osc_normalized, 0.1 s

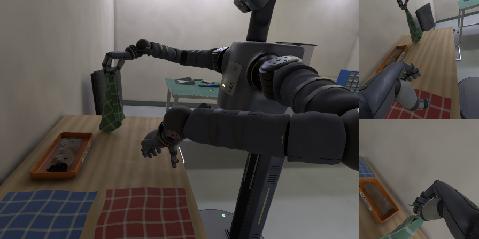R 598 -243 1093, 40 22 -89, 78 42 46, 0, tips 15 38 125, 21 50 126, 5 49 126, -12 47 122, -28 49 110. L 377 212 938, -21 -24 -95, -56 82 -8, 62, tips 15 -8 124, 21 -85 125, 4 -85 125, -13 -86 122, -27 -88 110. Base. Camera 460 771 1279, -19 -91 -36, -98 16 9

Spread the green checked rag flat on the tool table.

[-0.046, 0.041, 0.066, 0.022, -0.043, 0.058, 0.99, 0.000, 0.000, 0.000, 0.000, 0.000, 0.000, 0.000, 0.000, 0.000, 0.000, 0.000, 0.000, 0.000, 0.000, 0.000, 0.013, 0.001, 0.020, -0.042, 0.055, 0.040, -0.29, 0.000, 0.000, 0.000, 0.000, 0.000, 0.000, 0.000, 0.000, 0.000, 0.000, 0.000, 0.000, 0.000, 0.000, 0.000, 0.000, 0.000, 0.000]
